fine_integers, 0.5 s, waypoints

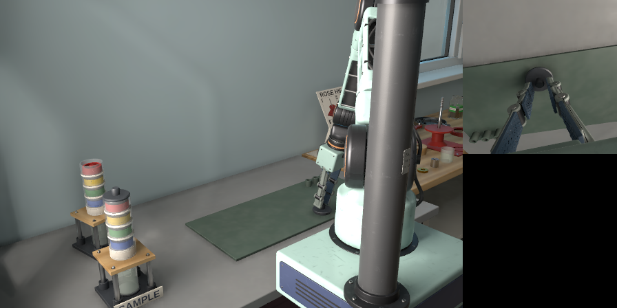R 455 -341 832, 24 3 -97, -12 99 0, 27. Base. Camera -412 620 1436, 76 -55 -34, -60 -80 -3
45499,-34053,83203,-1793,28961,259,2724,0,0,0

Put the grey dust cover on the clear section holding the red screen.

45499,-34053,82603,-1788,28953,242,1326,9,24,1
